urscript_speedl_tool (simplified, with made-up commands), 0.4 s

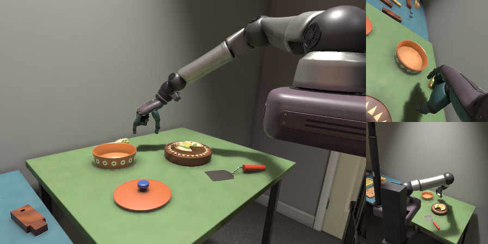R -134 266 898, -6 99 10, -95 -2 -32, 50, tips 15 3 124, 15 91 126, 6 44 74, -10 40 66, -21 39 60. Base. Camera 354, 2 24 97, 100 -7 0

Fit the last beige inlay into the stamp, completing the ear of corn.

speedl(in_tool([-0.111, 0.146, 0.058, 0.01, -0.15, 0.02]), a=5)
rq_move(122)
set_thumb([0.000, 0.000, 0.000])
set_index([0.000, 0.000, 0.000])
set_middle([0.000, 0.000, 0.000])
set_ring([0.000, 0.000, 0.000])
set_little([0.000, 0.000, 0.000])
set_base([0.000, 0.000, 0.000])
